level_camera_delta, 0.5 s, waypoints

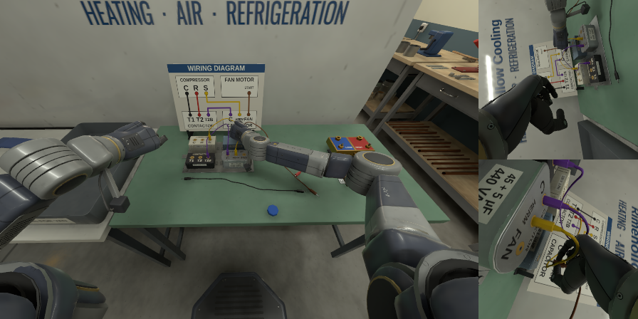R 21 461 590, 31 42 85, -93 -4 36, 1, tips 18 34 106, 20 56 108, 7 45 63, -10 43 56, -22 41 51. L -268 319 336, -44 64 62, -79 5 -61, 15, tips 17 -26 107, 17 -68 108, 6 -44 74, -10 -40 65, -21 -38 59. Base. Camera 570, 0 74 67, 100 0 0

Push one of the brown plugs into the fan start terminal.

R501505502500500500499t500504499i500495498m500499502r500500500l501500501 L500500500500500500501t500500500i500500500m500500500r500500500l500500500 B500500500
